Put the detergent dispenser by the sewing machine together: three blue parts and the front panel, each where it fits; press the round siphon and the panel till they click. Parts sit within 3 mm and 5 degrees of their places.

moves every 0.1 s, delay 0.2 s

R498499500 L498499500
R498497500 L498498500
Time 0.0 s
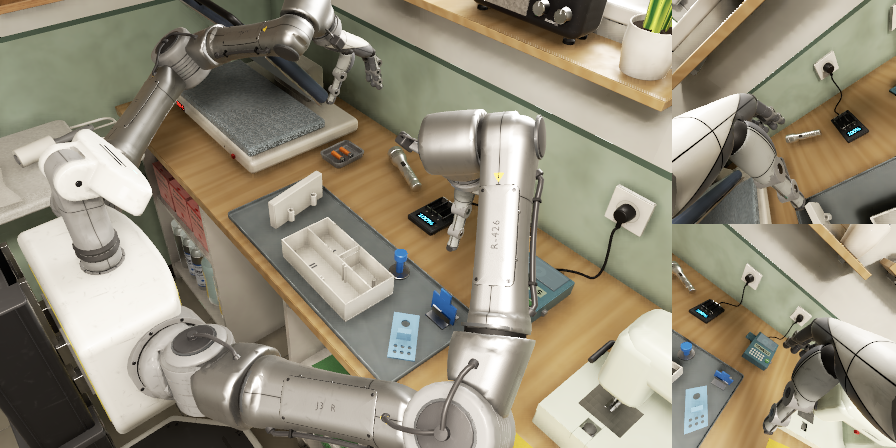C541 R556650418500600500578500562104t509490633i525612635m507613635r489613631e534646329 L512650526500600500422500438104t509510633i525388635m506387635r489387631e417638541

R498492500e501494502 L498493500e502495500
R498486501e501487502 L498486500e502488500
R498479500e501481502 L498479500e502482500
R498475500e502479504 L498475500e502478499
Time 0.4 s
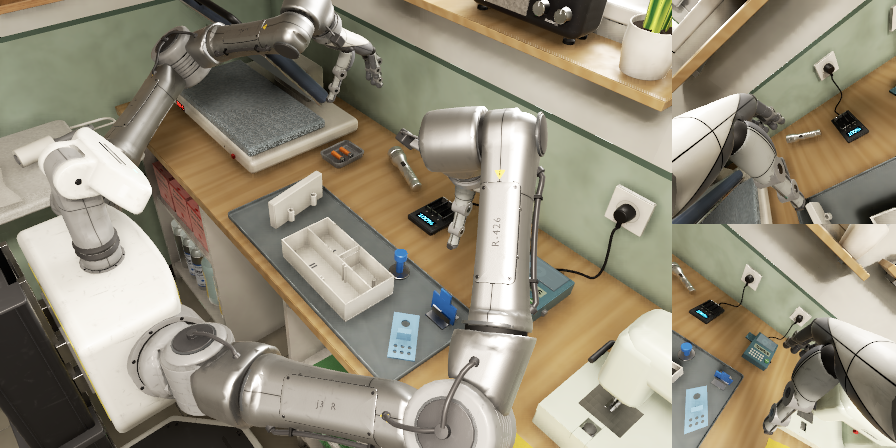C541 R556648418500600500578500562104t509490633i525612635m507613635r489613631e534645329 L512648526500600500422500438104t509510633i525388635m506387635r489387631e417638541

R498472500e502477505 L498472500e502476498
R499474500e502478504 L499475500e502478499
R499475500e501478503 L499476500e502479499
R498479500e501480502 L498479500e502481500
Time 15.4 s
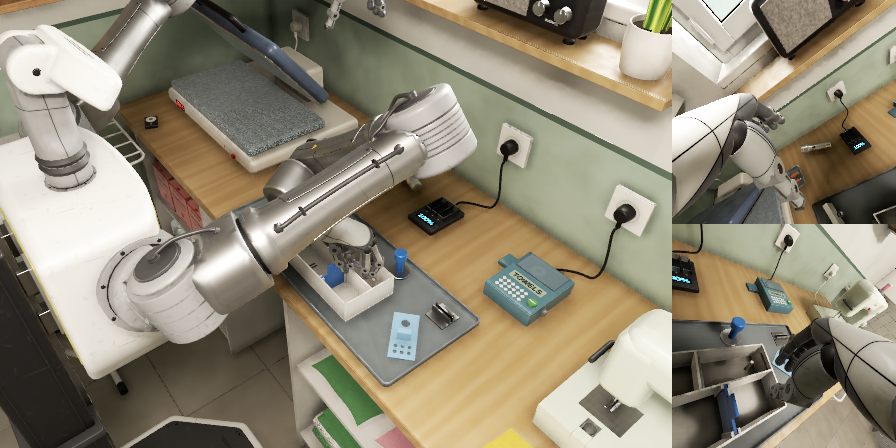C541 R512707448506600497599494489027t515529634i526572635m506572636r489543571e532605413 L511610527500600500422500438104t509510633i525388635m506387635r489387631e417598541

R519499481499465502500
R519499481500465501500
R519499480500465501500e505487433
R519499480500466502500e502493426
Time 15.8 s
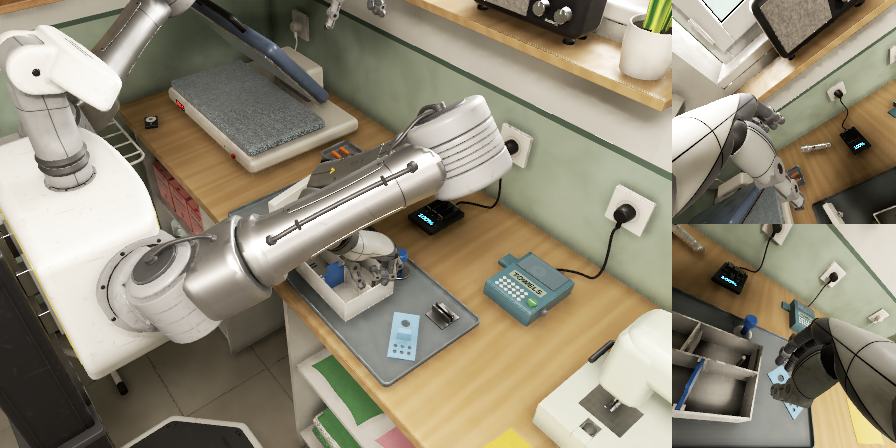C541 R520707441504600498592497540027t515529634i526572636m506572636r489543571e537597392 L511610526500600500422500438104t509510633i525388635m506387635r489387631e417598541

R519498481500466502500e500504418
R519499481500465502500e496510421
R519503481501466502500e493509439
R518509483501469503500e494503467
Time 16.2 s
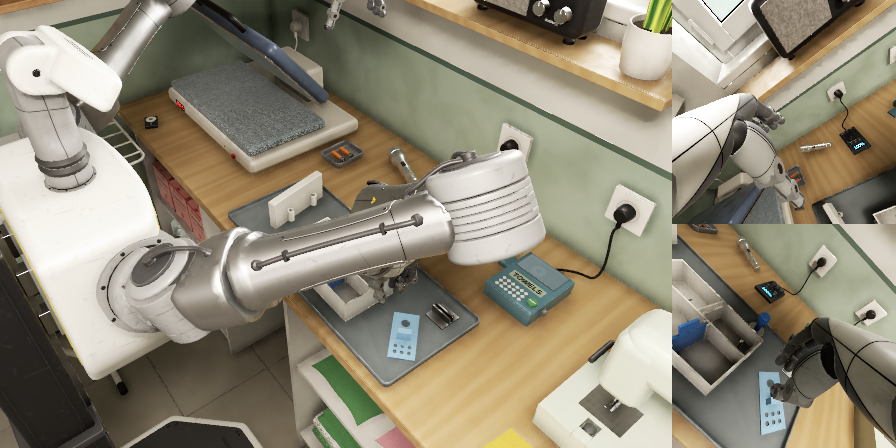C541 R528707433503600498560500580027t515529634i526572636m506572636r489543571e539595362 L511610526500600500422500438104t509510633i525388635m506387635r489387631e417599541

R515516488501476502500e499503492
R510523494502485501500e506510506
R504527497501493501500e510519508
R501525498e511524504
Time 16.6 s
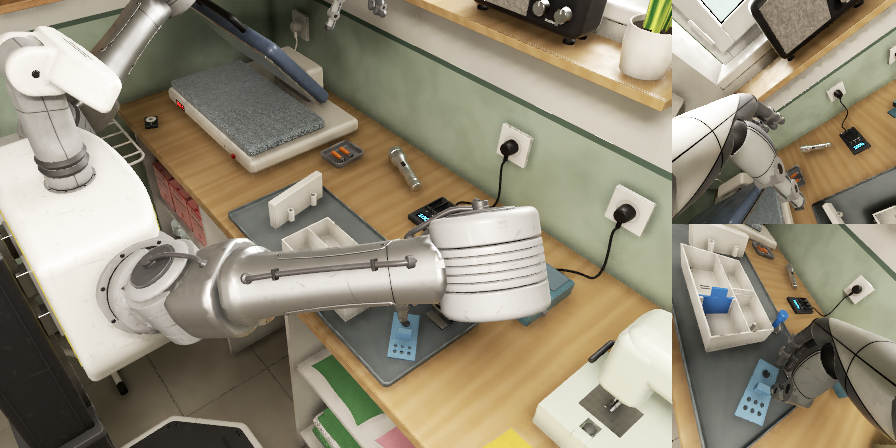C541 R534712427501600500523500597027t515529634i526572636m506572636r489543571e537597345 L512610526500600500422500438104t509510633i525388635m506387635r489387631e417599541

R500517499e508520501
R499507499e504510501
Re501503502
hold
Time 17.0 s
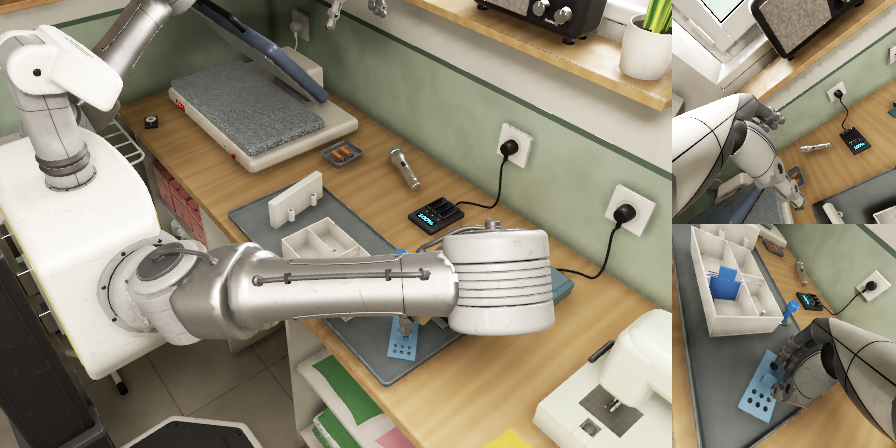C541 R535721426500600500520500598027t515529634i526572636m506572636r489543571e540605346 L512610526500600500422500438104t509510633i525388635m506387635r489387631e417598541

R498499501500500500500
R498501501500499500500
R498505502
R497510502
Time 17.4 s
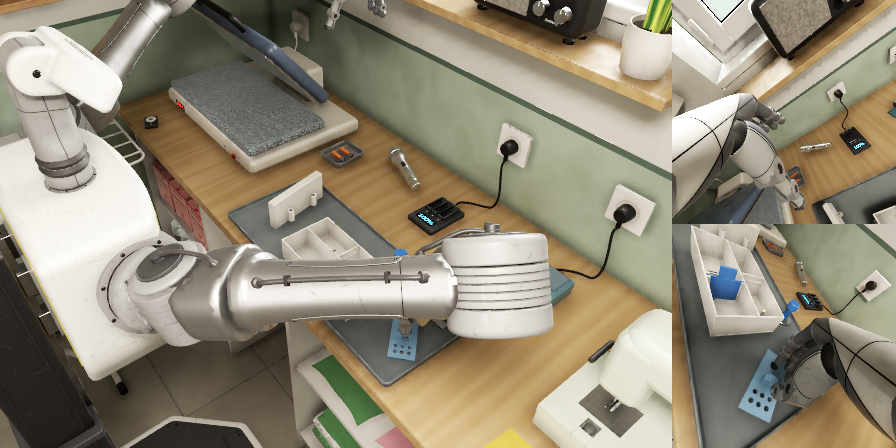C541 R535721426500600500520500598027t515529634i526572636m506572636r489543571e540605346 L511610526500600500422500438104t509510633i525388635m506387635r489387631e417599541

R498514501
R499513500t501504500i500496500m500496500
R499510500t501506500i500495500m500494500
R498505499i500494500m500494500
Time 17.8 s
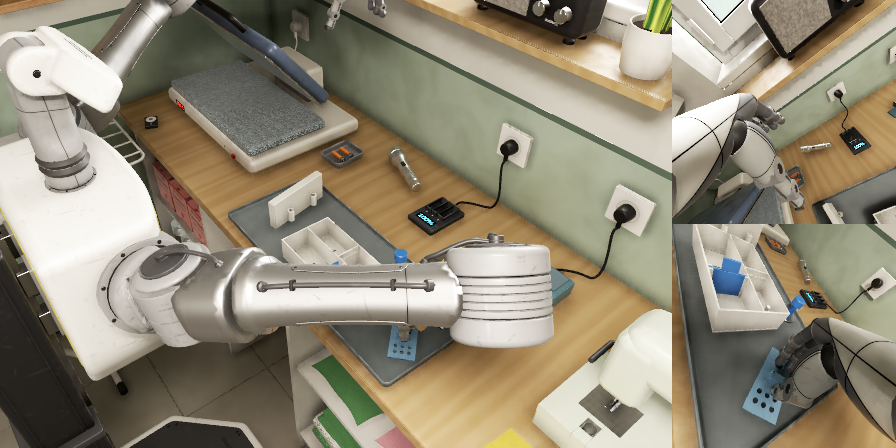C541 R535726427500600500519500598027t515529634i526572636m506572636r489543571e542610346 L512610526500600500422500438104t509510633i525388635m506387635r489387631e417599541

Rt501504500i500494500m500494499
R498500500t501504500i500494500m500494499
Rt501504500i500494500m500494500
Rt501504500i500494500m500495500
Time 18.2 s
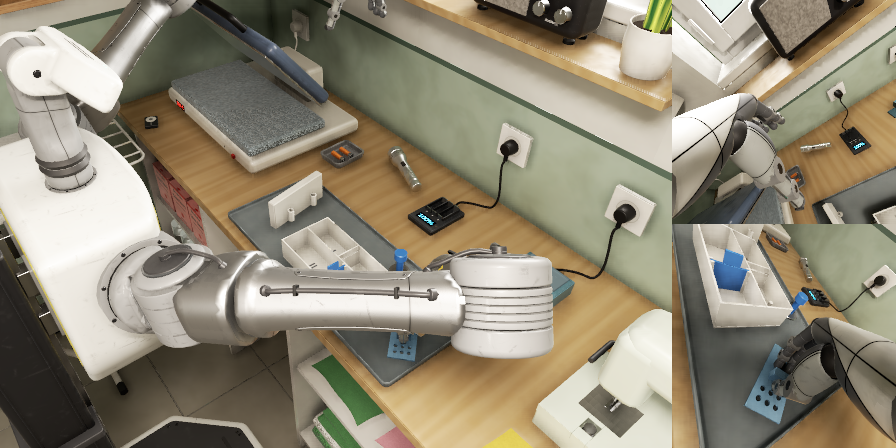C541 R535728427500600500519500598014t516535634i526565636m506565635r489543571e543613346 L512610526500600500422500438104t509510633i525388635m506387635r489387631e417599541

Rt500501500i499498500m501500500
R499497500t501508497i499497498m500498498r500500499
R499494499t502515495i498494497m500495497r500500497
R499491500t502518494i498492497m499492496
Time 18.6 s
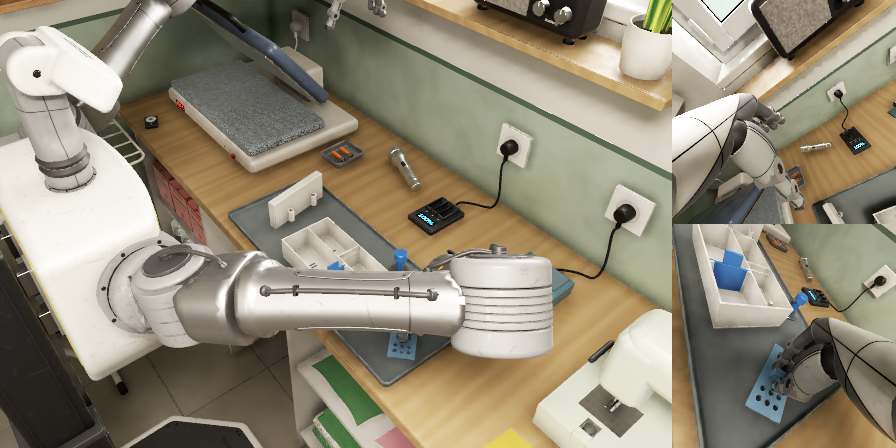C541 R535728427500600500519500598010t516536635i526561636m507562636r489543571e543613346 L512610526500600500422500438104t509510633i525388635m506387635r489387631e417599541

R498490500t501516495i498491497r500500497
R498492500t501516495m499491496r500500497
R498496500t501516494r500500497
R499498500t501516494m500492496r500501497
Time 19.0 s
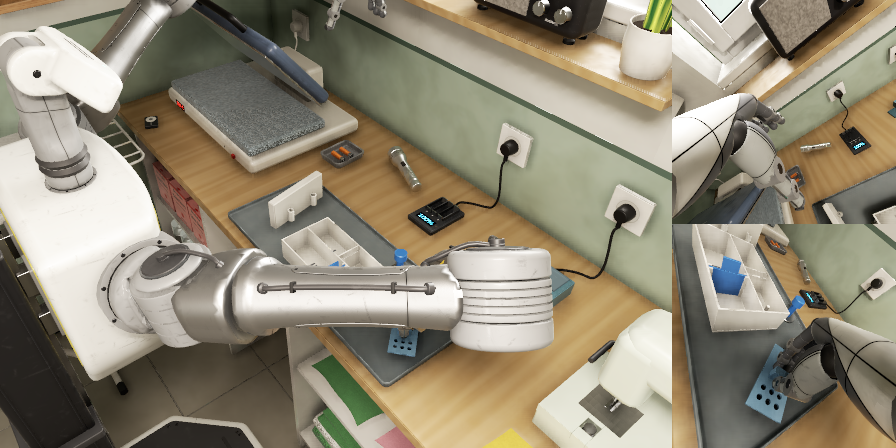C541 R535725427500600501519499598007t517538634i525561636m507561635r489544568e542610346 L512610526500600500422500438104t509510633i525388635m506387635r489387631e417599541

Rt501516495r500501497
Rt501516495r500501497
Rt501516495r500501497
Rt501517495
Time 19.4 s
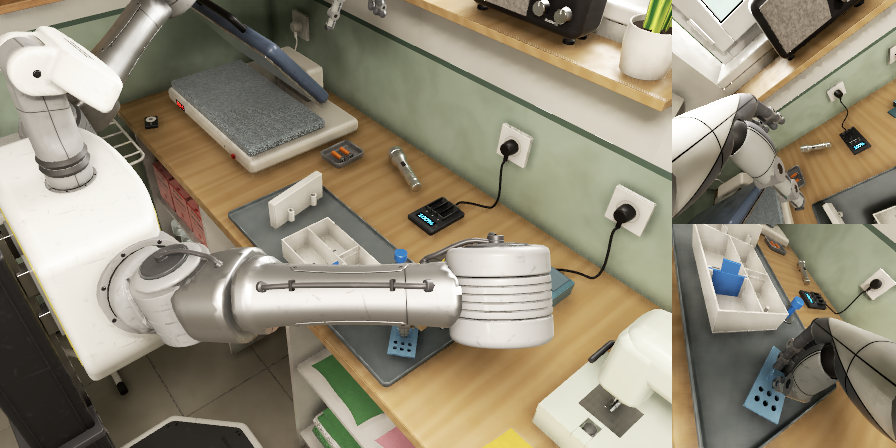C541 R535725427500600500519500598007t516538634i525561636m507561635r489544564e542609346 L512610526500600500422500438104t509510633i525388635m506387635r489387631e417599541

R498499501t501517495r500501498
Rt501517494r500501499
R498499501t501517494r500501499
Rt501517494
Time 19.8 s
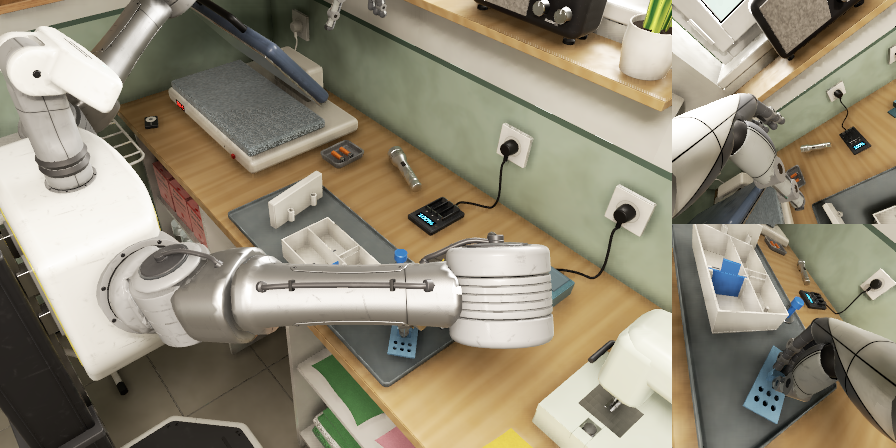C541 R535725427500600500519500598007t516538634i525561636m507561635r489546561e542609346 L512610526500600500422500438104t509510633i525388635m506387635r489387631e417599541

R498499500t501516494
R498498500t501516494
R498490500t501516494
R499480500t501516495
R499469500t501516495
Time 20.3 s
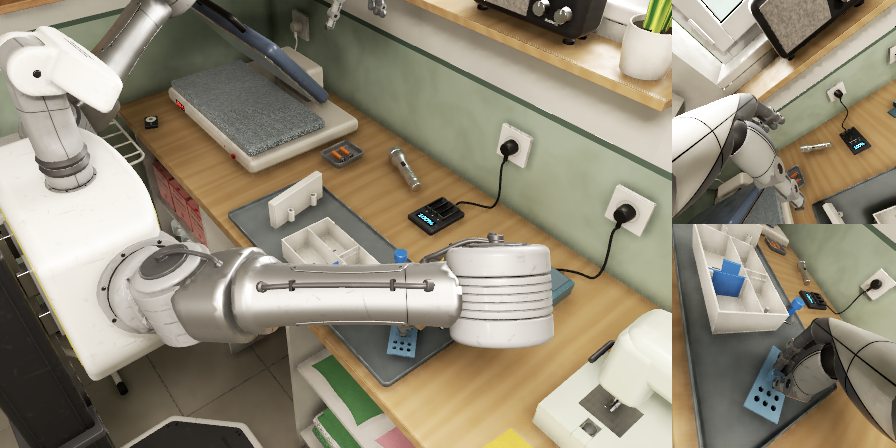C541 R535724427500600500519500598007t516538634i525561636m507561635r489546560e542609346 L512610526500600500422500438104t509510633i525388635m506387635r489387631e417599541

R498463501500502500500t501516495
R494463508499511500500t501517494
R491469513498521500500t501517494e498504488
R490481516497529501500t501517494
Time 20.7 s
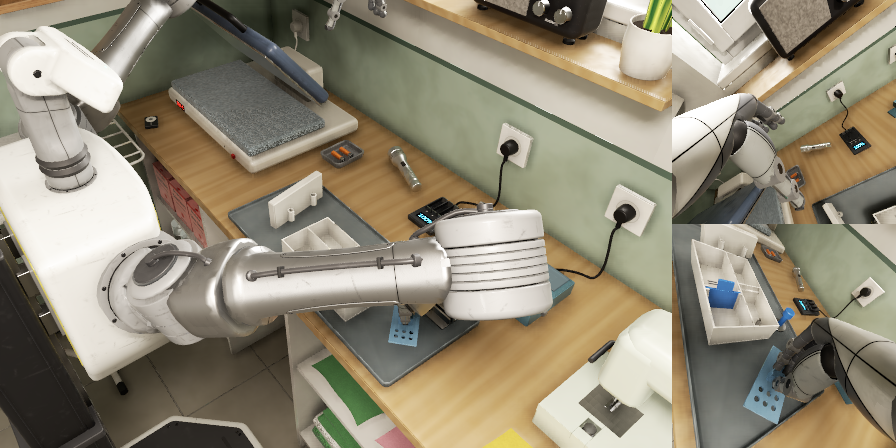C541 R535713427500600501520499598007t516538634i525561636m507561635r489546560e537597347 L512610526500600500422500438104t509510633i525388635m506387635r489387631e417599541

R491489519497534500500t501516495
R490495522497535499500t501516495
R488498523498535498500t501516495
R487499522498536498500t501517494e509504568
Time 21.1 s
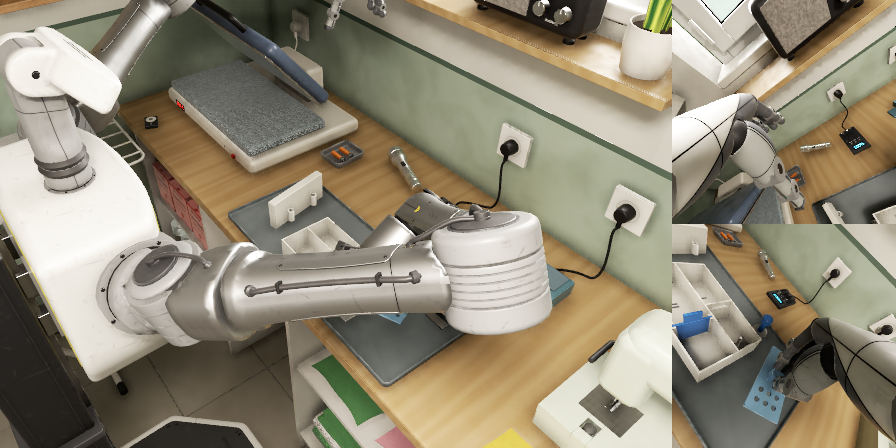C541 R531704433498600497556503583007t516538634i525561636m507561635r489546560e539600347 L512610526500600500422500438104t509510633i525388635m506387635r489387631e417599541

R488499521497536498500t501517494e504504571
R488499521496536498500t501517494i499492497e500507571
R488500521496536498500t501516494e496509568
R489500521496536498500t501516494e492511563
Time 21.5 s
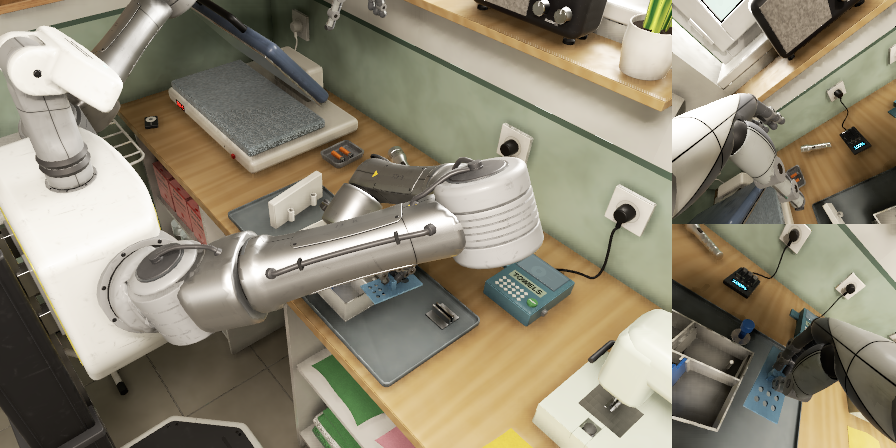C541 R527704442498600495589504544007t516538634i525561636m507561635r489546560e542602372 L512610526500600500422500438104t509510633i525388635m506387635r489387631e417599541

R489500521496535497500t501516494e488511559
R489500521496535497500t501517494e485509555
R489500521497536497500t501517495e484511550
R489500521497536497500t501517495
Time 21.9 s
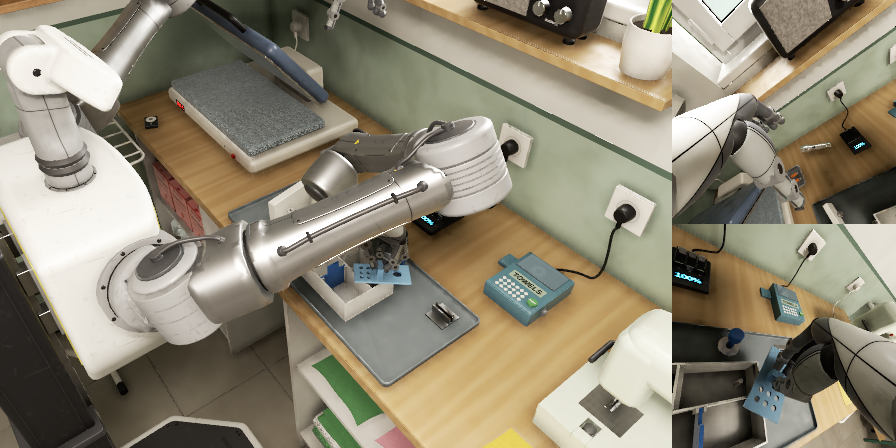C541 R523704450497600491600502494007t516538634i526561635m507561635r489546560e539606397 L511610526500600500422500438104t509510633i525388635m506387635r489387631e417598541

R489501520496535497500t501517494
R490504519496534497500t501517494e485518535
R491508517497531497500t501517494e482513534
R494513512498521497500t501516494e484508527
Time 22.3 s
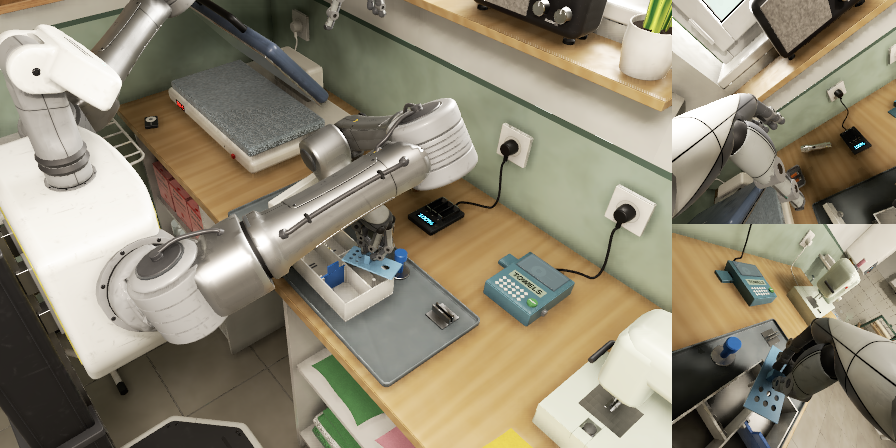C541 R519704459496599488583496445007t516538634i526561635m507561635r489546560e533611416 L511610527500600500422500438104t509510633i525388635m506387635r489387631e417598541

R497515505499510498500t501516494e491509516
R499511500500503500500t501517494e497509507
Rt501517494
Rt501517494
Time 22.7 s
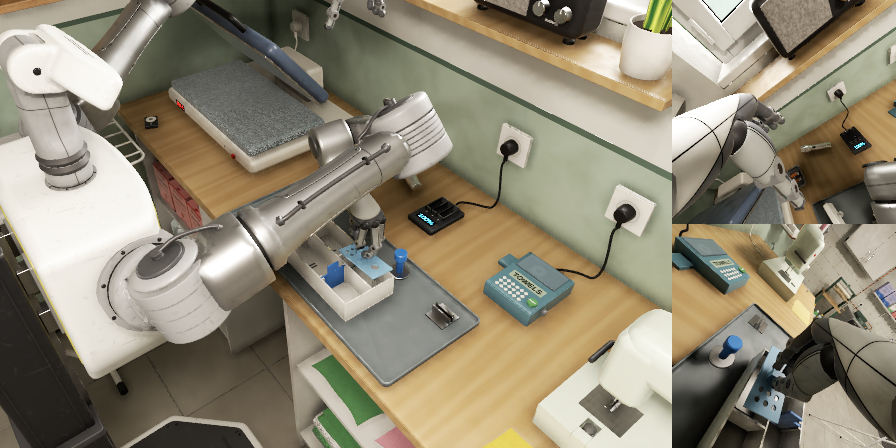C541 R516709465496599485561491421007t516538634i526561635m507561635r489546560e527615427 L511610527500600500422500438104t509510633i525388635m506387635r489387631e417598541

Rt501517494
R499499499t501516494
Rt501516494
Rt501516495
R500499498t501517495
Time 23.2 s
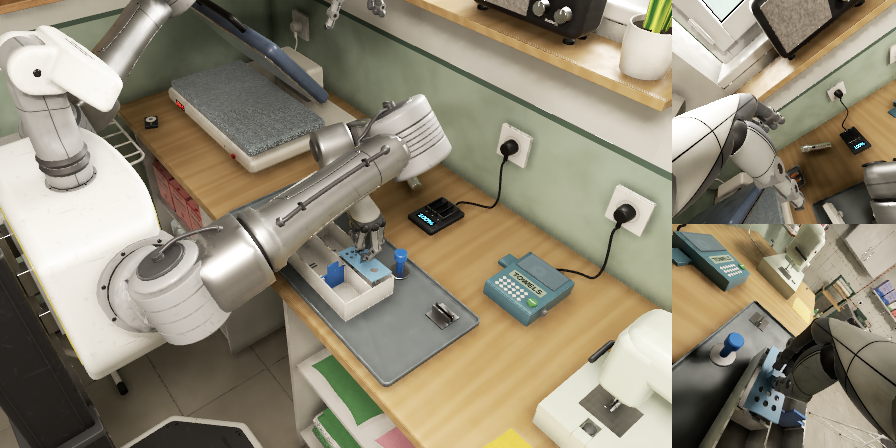C541 R516710465495599485561491421007t516538634i526561635m507561635r489546560e527616427 L511610527500600500422500438104t509510633i525388635m506387635r489387631e417599541

Rt501517495
Rt501517494
Rt501517494
Rt501517494
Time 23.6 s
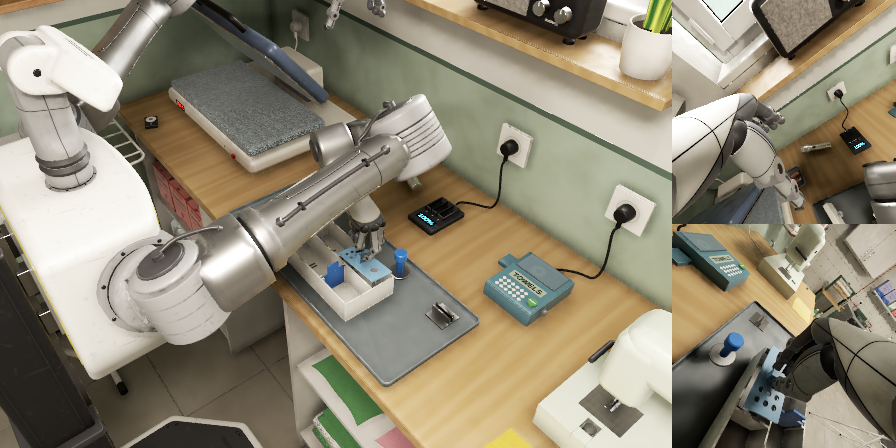C541 R516710465495599486561491421007t516538634i526561635m507561635r489546560e527616427 L511610527500600500422500438104t509510633i525388635m506387635r489387631e417599541

R500499499500501500500t501516494
R501500498500502500500t501516494
R501502498500503499500t501517494
R500506498t501517495
R500506501500500500500t501517495
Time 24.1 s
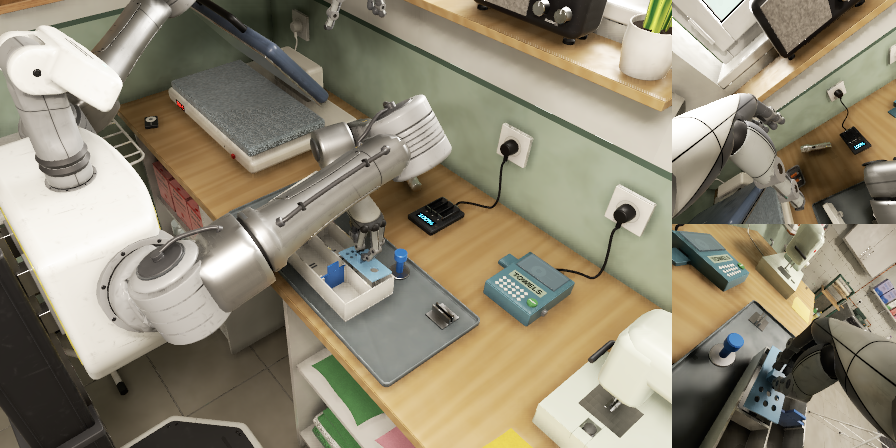C541 R516710465495599486560491420007t516538634i526561635m507561635r489546560e527616427 L511610527500600500422500438104t509510633i525388635m506387635r489387631e417599541

R500503504t501517495
R500501504502500499500t501517494i498493497
R498501500504500498500t501517494
R498502497506500497500t501517494
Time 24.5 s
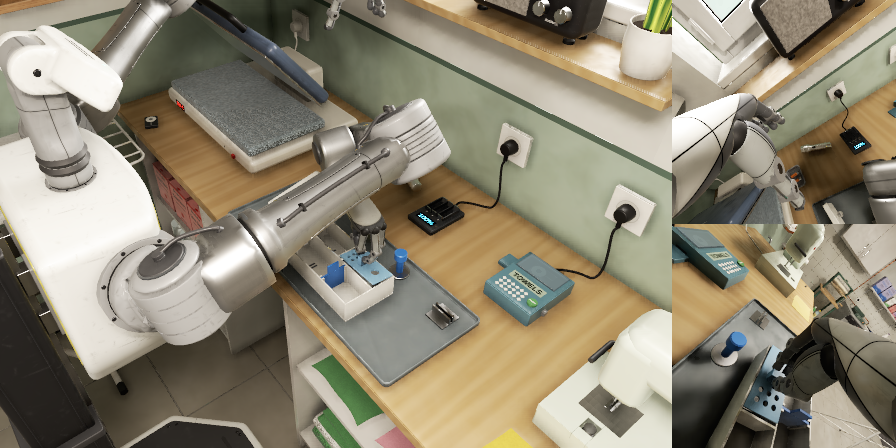C541 R517712465495599485559491419007t516538634i526561635m507561635r489546560e527618428 L511610527500600500422500438104t509510633i525388635m506387635r489387631e417599541

R498502496507500497500t501516494
R498503496506500497500t501516494
R499505496505500497500t501516494
R499505497503500498500t501516495
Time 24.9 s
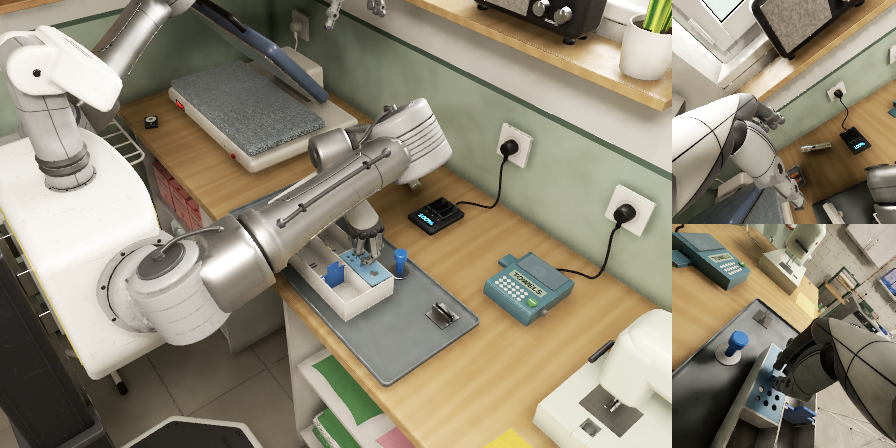C541 R516714465499600493558495419007t517538634i526561635m507561635r489546560e528617426 L511610526500600500422500438104t509510633i525388635m506387635r489387631e417599541

Rt501516495
R499500499t501516495
Rt501516495
Rt501516494
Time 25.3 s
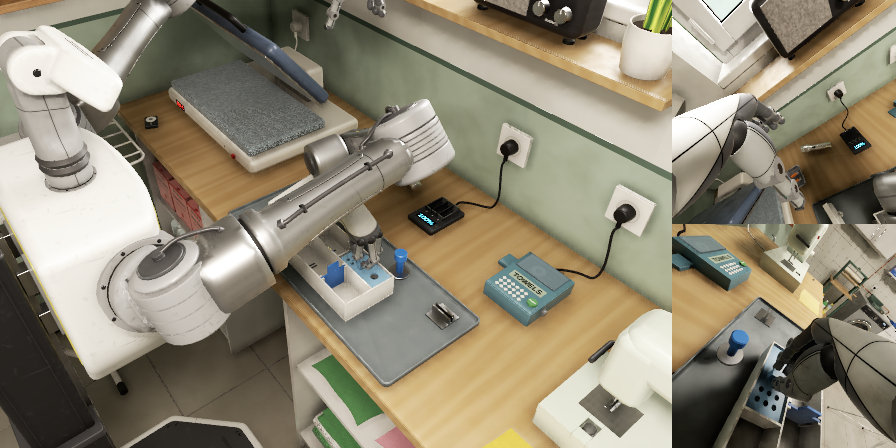C541 R516715465502600497558497419007t516538634i526561635m507561635r489546560e528617426 L511610527500600500422500438104t509510633i525388635m506387635r489387631e417599541

Rt501508497i500496499m499496498
Rt500499500i500499500m500499500
Ri500501500m500501500
hold
Rt500500499i500501500m500501500
Rt500499500i500502500m500501500
Rt499496500i500504500m500505500
Rm500504500
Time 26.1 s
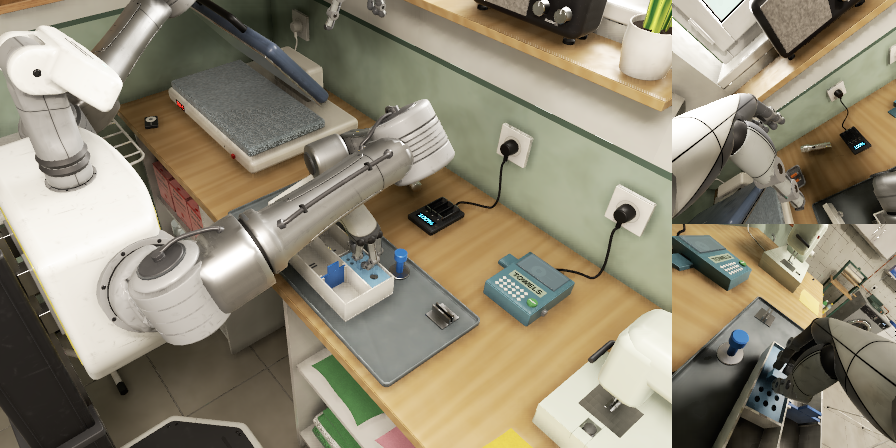C541 R516716465502600497558497419011t516536634i526563636m507563635r489546560e528617426 L511610527500600500422500438104t509510633i525388635m506387635r489387631e417599541

Rt500498500i500503500r500499503
Ri500502500m500501500r500499506
R500495498r500499506
R500488498r500499506
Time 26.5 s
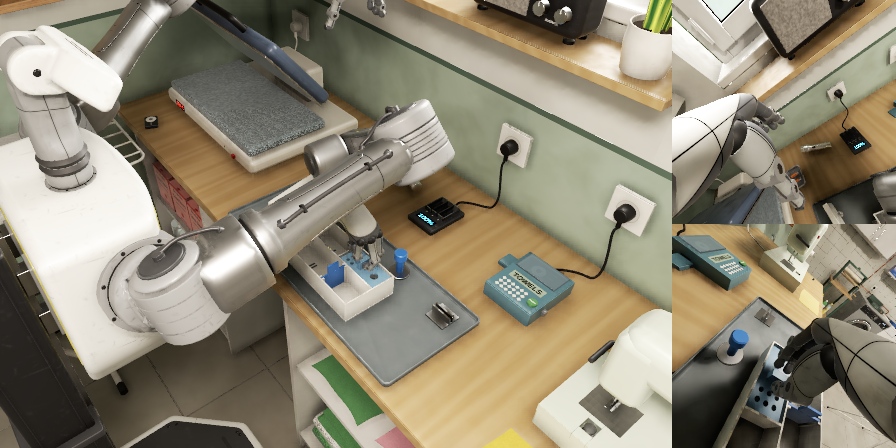C541 R516716465502600497558497419018t516532634i526567635m507567635r489546562e528617426 L511610527500600500422500438104t509510633i525388635m506387635r489387631e417599541

R504483500501495500500t500497500i500504500m499504500r500499505
R511483503501485500500t499494500i500507500m499507500r500499504
R519487505500476501500t499491500i500510500m500510500r500499502
R523491507500471501500t499492500i500508500m500508500
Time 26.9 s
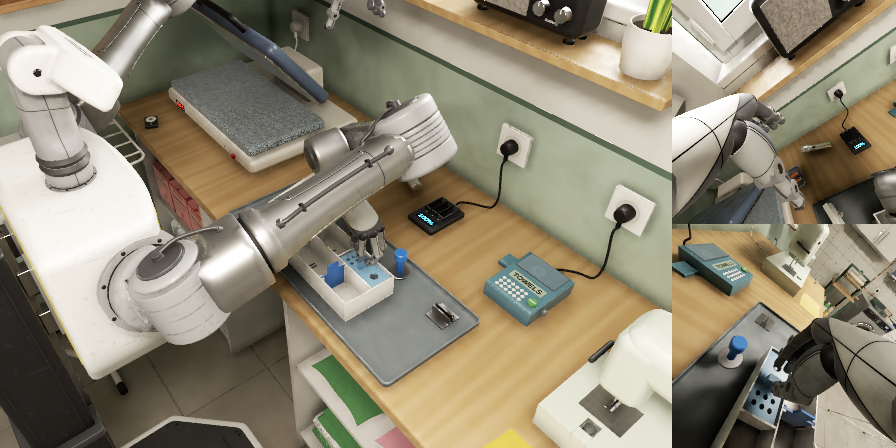C541 R517711465502600498563498422022t515531634i526570635m507570635r489544570e528614424 L511610527500600500422500438104t509510633i525388635m506387635r489387631e417599541

R525494507501469501500
R525495508501468500500
R525496507501469500500
R523499506501471500500e508492481
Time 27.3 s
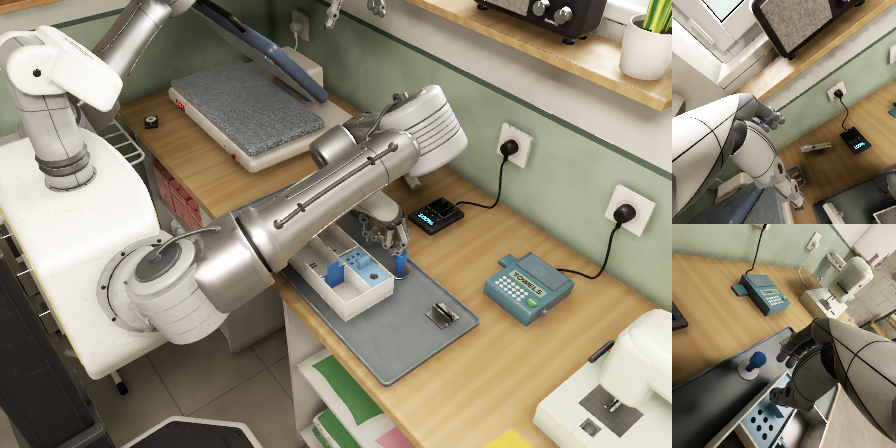C541 R527708469500600499589499455040t514523634i526579635m507579635r489544571e530608419 L511610527500600500422500438104t509510633i525388635m506387635r489387631e417599541

R519504505502477500500
R511510503501486500500
R505511500501494500500
R501506500
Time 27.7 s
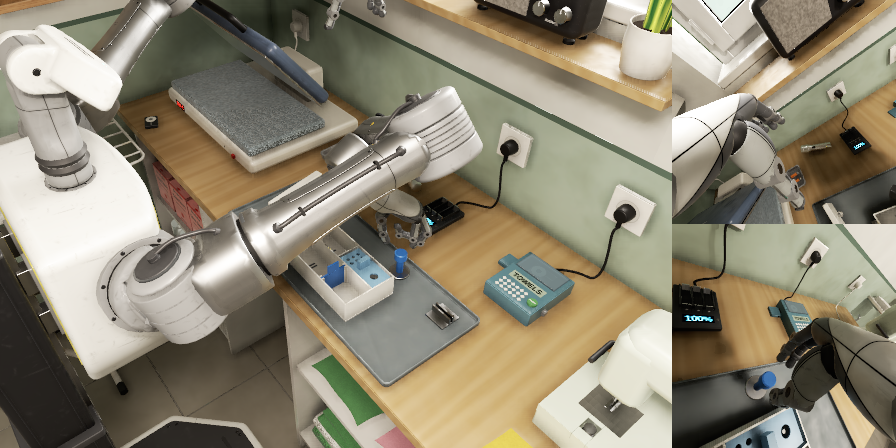C541 R536708472500600500600500490041t514522634i526579635m507579635r489544571e533604411 L511610526500600500422500438104t509510633i525388635m506387635r489387631e417598541

R499501499
hold
R499499499
R499502499500499500500
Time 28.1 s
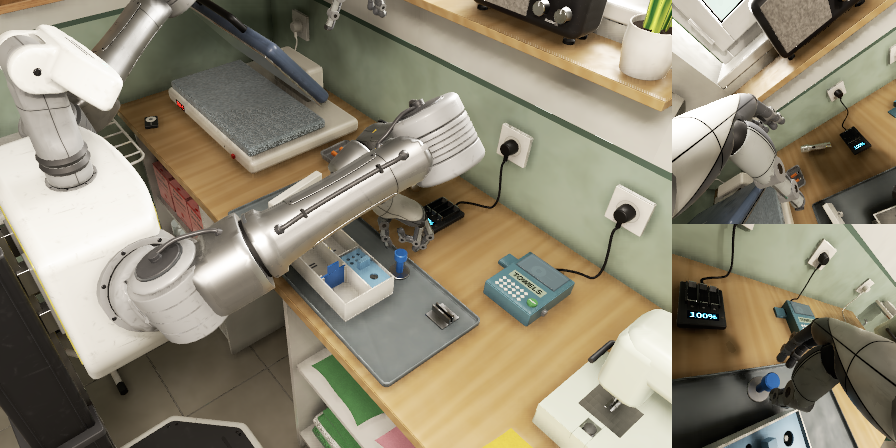C541 R536711472500600500600500493041t514522634i526579635m507579635r489543571e534606410 L511610527500600500422500438104t509510633i525388635m506387635r489387631e417598541

R498506499
R498511499500499499500
R499514499
R499513498t501504500i500496500m500497500
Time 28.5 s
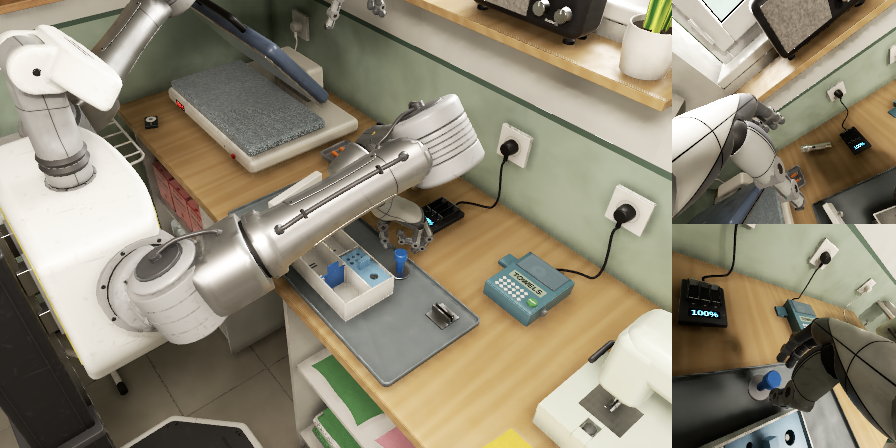C541 R536713472500600500600500494041t514522634i526579635m507579635r489543571e534607411 L511610526500600500422500438104t509510633i525388635m506387635r489387631e417598541

R500510498t501505500i500495500m500495500
R500506499t501505500i500495500
Rt501504500i500495500m500495500
Rt501504500i500495500m500495500
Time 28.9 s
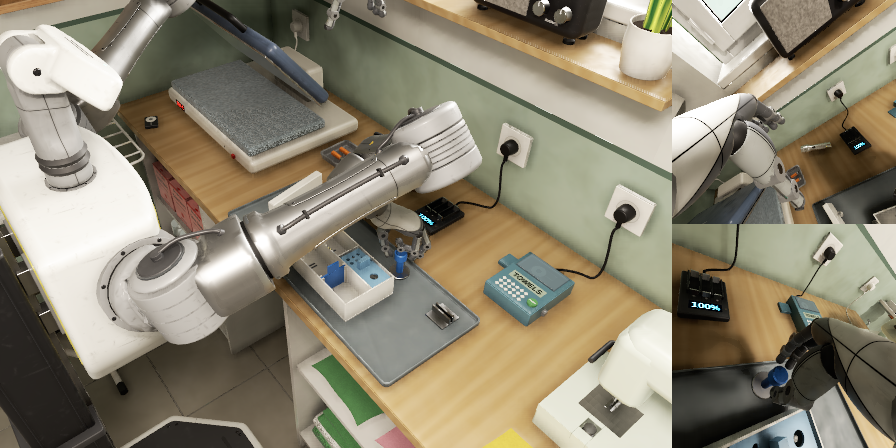C541 R536718472501600500600499495033t515526634i526575635m507575635r489544571e535610413 L511610526500600500422500438104t509510633i525388635m506387635r489387631e417598541

Ri500495500
Rt501503500i500495500m500495500
Rt501504500i500494500m500495500
R499495499t500499500i499500500m500498500
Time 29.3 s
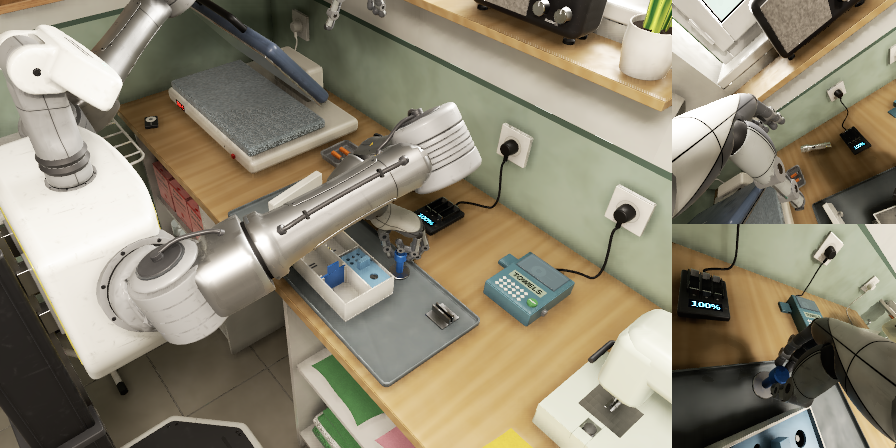C541 R536718472501600500600499495024t515530634i526570636m507570635r489543571e535611413 L511610526500600500422500438104t509510633i525388635m506387635r489387631e417598541

R499488499t501507498i499497499m500498499
R499482499t501516495i498493497m500495497r500500497
R499479499t502521493i499490496m500492496
R499484499t502519494r500500497
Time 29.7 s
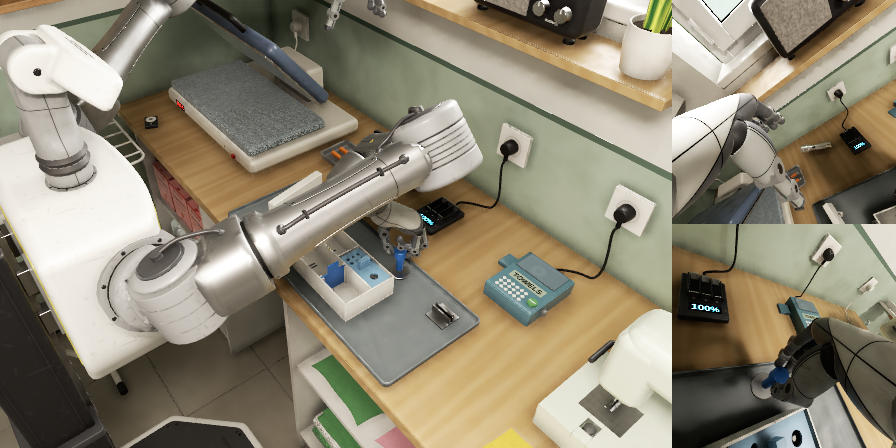C541 R536715472501600500600499494022t515530634i526568636m507568635r489543571e534610412 L511610527500600500422500438104t509510633i525388635m506387635r489387631e417598541

R499491499t501519495i498489497m499491497r500500497
Rt501518495r500500497
Rt501519495r500501497
Rt501519495r500501497
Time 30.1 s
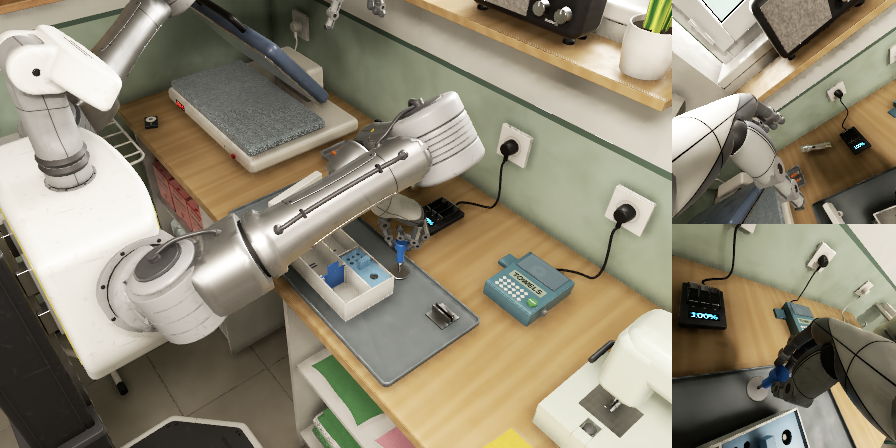C541 R536710472501600500600499494020t516532634i526568635m506568635r489544566e534606410 L511610526500600500422500438104t509510633i525388635m506387635r489387631e417598541

R499494499t501519494r500501497
R498485498t501519494r500501497
R492478492t501519494
R481477481t501519494r500501498
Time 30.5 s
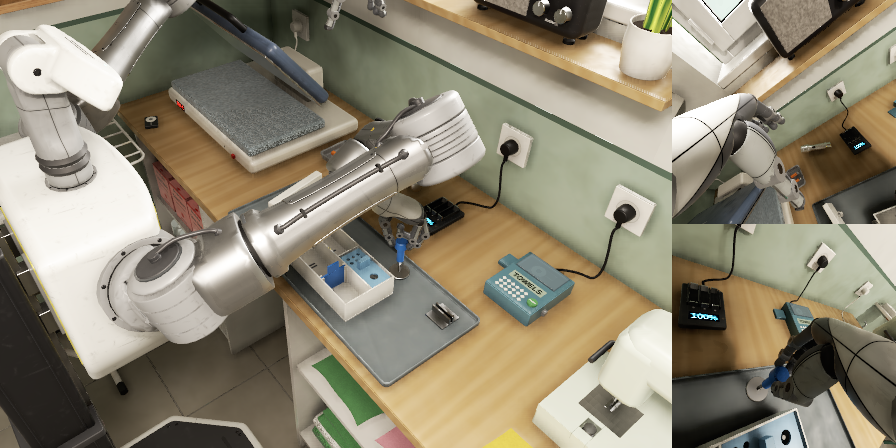C541 R536709472501600500600499495020t515532634i525568636m506568635r489545563e534605410 L511610527500600500422500438104t509510633i525388635m506387635r489387631e417598541

R471484473500501501500t501519494r500501499e497483490
R467495469t501519494r500501499
R472506473t501519494
R482515483t500519494
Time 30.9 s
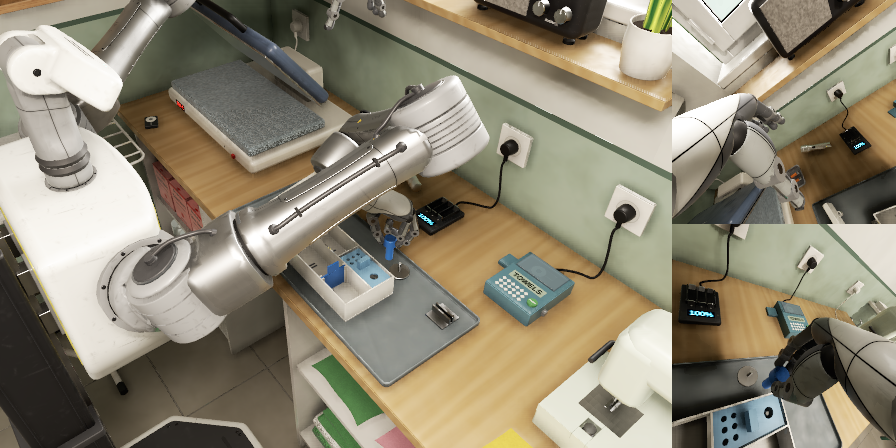C541 R527701464500600501600500494020t515532634i525568636m506568635r489546560e533598406 L511610526500600500422500438104t509510633i525388635m506387635r489387631e417598541

R492516492t500519494
R497508497t500519494
R499501499500500500500t500519494
Rt500519494
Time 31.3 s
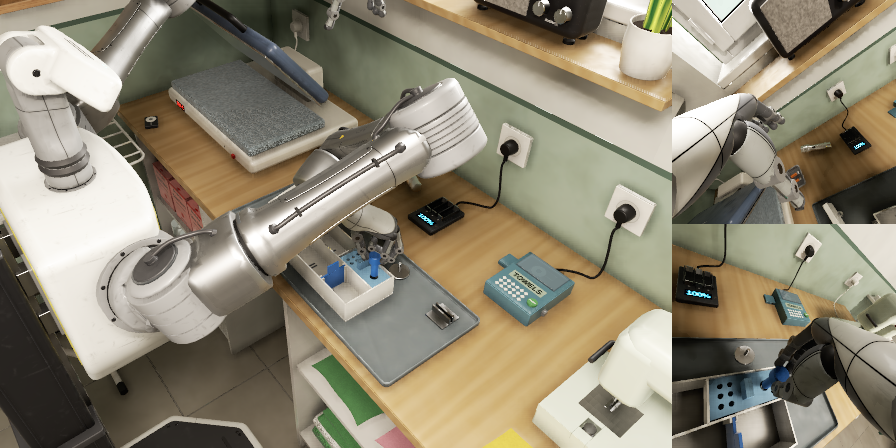C541 R521706458500600501600500494020t515532634i525568636m506568635r489546560e533599407 L511610527500600500422500438104t509510633i525388635m506387635r489387631e417599541

Rt500519494
R499499499t500519494
R499499498501500500500t500518494
R499501498502500499500t500518494
